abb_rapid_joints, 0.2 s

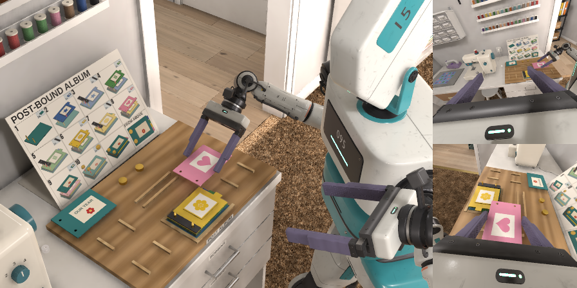R joints -18 21 42 117 -103 86 -57, 384 -359 82, 61 52 -60, 65 -76 0, 99. L joints 26 64 51 141 -60 90 15, 297 230 480, 66 -66 -37, -72 -69 -6, 128. Torso joints 363. Base. Camera 609 899 1279, -15 -73 -66, -98 21 -1
T_ROB_R: MoveAbsJ [-18.3,21.3,41.5,117.1,-102.6,85.9,-56.6], vmax, fine, tool0;
T_ROB_R: g_MoveTo 98.7;
T_ROB_L: MoveAbsJ [26.1,64.0,50.7,140.5,-60.1,89.9,15.4], vmax, fine, tool0;
T_ROB_L: g_MoveTo 128.0;
Set_torso [363.2];
Set_base [0.0,0.0,0.0];

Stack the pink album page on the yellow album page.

T_ROB_R: MoveAbsJ [-17.4,17.9,34.9,122.4,-108.7,83.2,-51.9], vmax, fine, tool0;
T_ROB_R: g_MoveTo 89.6;
T_ROB_L: MoveAbsJ [26.1,64.1,50.7,140.4,-60.0,89.8,15.4], vmax, fine, tool0;
Set_base [-0.2,0.0,0.0];
